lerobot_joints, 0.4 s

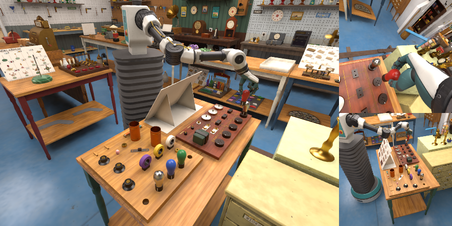R joints 10 64 71 60 -55 3, 432 -681 197, 0 0 -100, 94 -34 0, 32, tips 15 22 124, 24 67 126, 7 69 125, -10 43 56, -22 42 51. Torso joints 445. Base. Camera -311 -1357 597, 32 79 -51, 93 -37 1
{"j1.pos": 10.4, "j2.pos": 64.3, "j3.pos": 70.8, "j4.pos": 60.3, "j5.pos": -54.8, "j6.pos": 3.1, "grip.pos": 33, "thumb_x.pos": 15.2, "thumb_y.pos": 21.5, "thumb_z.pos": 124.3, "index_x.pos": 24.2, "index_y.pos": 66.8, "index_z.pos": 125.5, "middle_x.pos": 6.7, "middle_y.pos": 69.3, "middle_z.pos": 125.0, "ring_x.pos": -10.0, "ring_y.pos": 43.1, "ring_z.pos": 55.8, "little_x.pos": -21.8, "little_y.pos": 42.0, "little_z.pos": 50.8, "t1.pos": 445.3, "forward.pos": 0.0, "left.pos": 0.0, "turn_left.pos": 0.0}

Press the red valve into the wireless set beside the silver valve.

{"j1.pos": 11.1, "j2.pos": 58.1, "j3.pos": 65.8, "j4.pos": 54.7, "j5.pos": -50.4, "j6.pos": -0.1, "grip.pos": 18, "thumb_x.pos": 17.2, "thumb_y.pos": 37.5, "thumb_z.pos": 121.3, "index_x.pos": 23.0, "index_y.pos": 59.5, "index_z.pos": 123.6, "middle_x.pos": 6.3, "middle_y.pos": 61.9, "middle_z.pos": 122.7, "ring_x.pos": -10.3, "ring_y.pos": 42.6, "ring_z.pos": 56.1, "little_x.pos": -21.4, "little_y.pos": 41.9, "little_z.pos": 51.0, "t1.pos": 445.3, "forward.pos": 0.1, "left.pos": 0.1, "turn_left.pos": 0.0}
